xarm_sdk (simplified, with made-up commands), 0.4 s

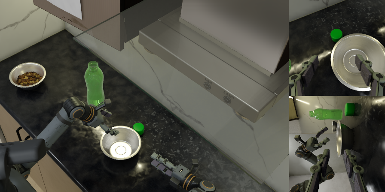R 607 -7 946, -10 99 -10, 0 -10 -99, 34. L 584 230 980, 62 -19 -76, -38 -92 -7, 83. Camera -25 -502 2211, 49 45 -74, 71 -70 4
right.set_servo_cartesian([606.8, -7.1, 946.2, -96.0, 0.4, 5.8])
right.set_gripper_position(275)
left.set_servo_cartesian([584.1, 229.5, 980.2, -174.6, -40.1, -25.8])
left.set_gripper_position(665)

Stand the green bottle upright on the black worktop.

right.set_servo_cartesian([606.9, -7.1, 946.0, -95.9, 0.4, 5.8])
left.set_servo_cartesian([585.3, 300.5, 991.1, -172.6, -49.9, -10.8])
left.set_gripper_position(850)
